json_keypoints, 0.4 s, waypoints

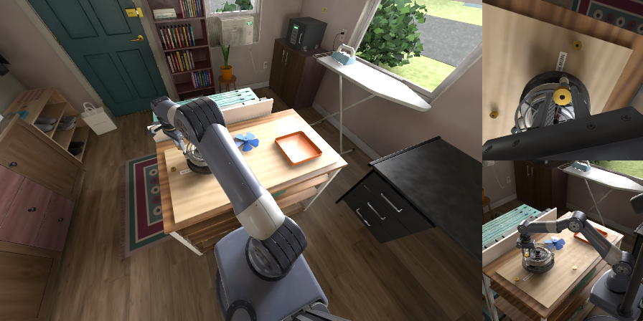R 638 202 205, -1 0 -100, 84 54 -1, 29. Base. Head -22 52. Camera 12 126 796, 57 -23 -79, -37 -93 0
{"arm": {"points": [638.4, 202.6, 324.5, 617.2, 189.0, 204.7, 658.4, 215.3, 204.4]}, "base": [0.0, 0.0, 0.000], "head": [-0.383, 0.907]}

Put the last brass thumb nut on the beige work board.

{"arm": {"points": [618.9, 243.6, 323.4, 597.7, 247.7, 203.6, 638.2, 238.9, 203.3]}, "base": [0.1, -0.1, 0.000], "head": [-0.380, 0.904]}
